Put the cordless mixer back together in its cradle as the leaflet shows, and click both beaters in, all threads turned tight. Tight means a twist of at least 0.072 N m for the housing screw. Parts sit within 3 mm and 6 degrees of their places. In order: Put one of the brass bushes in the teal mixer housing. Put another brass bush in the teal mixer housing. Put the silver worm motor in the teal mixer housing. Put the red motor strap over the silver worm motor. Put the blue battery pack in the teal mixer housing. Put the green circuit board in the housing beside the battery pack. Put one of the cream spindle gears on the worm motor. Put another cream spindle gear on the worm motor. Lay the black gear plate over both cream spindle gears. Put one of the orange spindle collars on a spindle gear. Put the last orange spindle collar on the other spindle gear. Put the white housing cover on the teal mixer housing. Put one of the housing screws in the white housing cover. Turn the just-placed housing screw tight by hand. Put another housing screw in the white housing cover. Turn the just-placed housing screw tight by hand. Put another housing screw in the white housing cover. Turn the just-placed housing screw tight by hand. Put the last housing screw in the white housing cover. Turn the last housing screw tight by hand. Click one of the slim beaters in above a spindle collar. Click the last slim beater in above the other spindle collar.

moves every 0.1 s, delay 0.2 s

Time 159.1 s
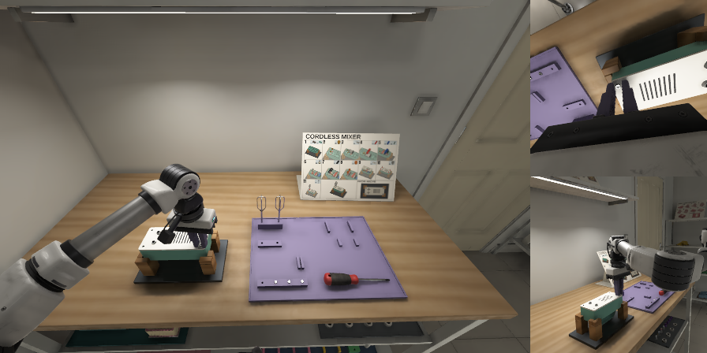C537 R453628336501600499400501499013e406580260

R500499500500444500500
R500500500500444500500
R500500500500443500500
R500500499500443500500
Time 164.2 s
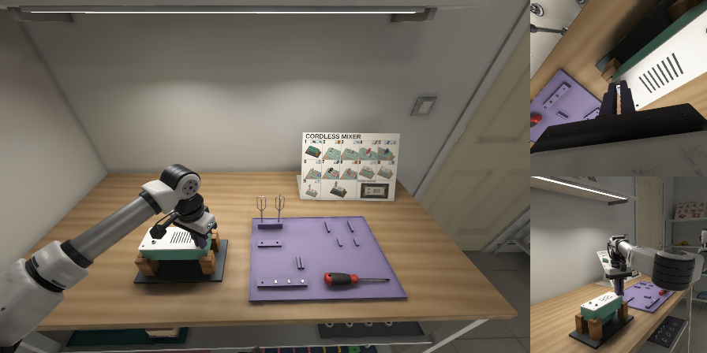C537 R453628336501600500410501543008e406579260

R500500500
hold
R500497500
R500493500e499500503
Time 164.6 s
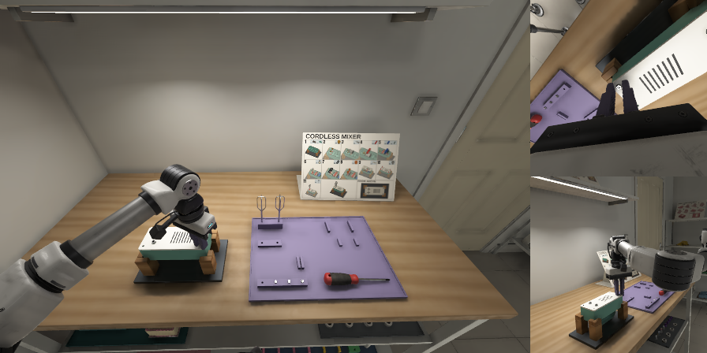C537 R453628336501600500410501543014e406579260

R500490500
R500489500
R500491500
R500496500
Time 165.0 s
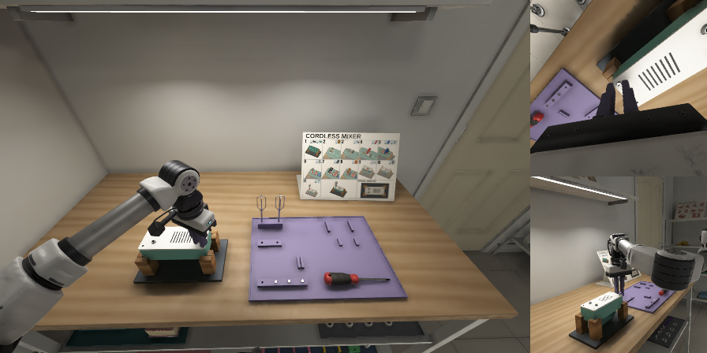C537 R453624336501600500410501543014e406579260

hold
hold
R508497498500495500507
R519496495500489500500
